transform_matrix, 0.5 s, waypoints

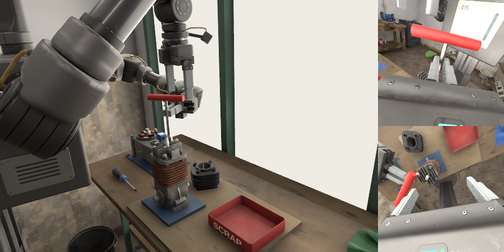R 407 -46 414, 0 0 -100, -3 -100 0, 110. L 411 64 325, -76 -64 0, -64 76 0, 10. Base. Camera 98 -724 565, 41 85 -32, 89 -46 -6
right matrix: 0.999 -0.033 0.003 0.407 -0.033 -0.999 0.002 -0.046 0.003 -0.002 -1.000 0.414; gripper: 0.110
left matrix: -0.003 -0.644 -0.765 0.411 -0.001 0.765 -0.644 0.064 1.000 -0.001 -0.003 0.325; gripper: 0.010
base: 0.000 0.000 0.000

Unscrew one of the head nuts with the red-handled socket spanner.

left matrix: 0.000 -0.643 -0.766 0.412 0.000 0.766 -0.643 0.064 1.000 0.000 0.000 0.320; gripper: 0.008
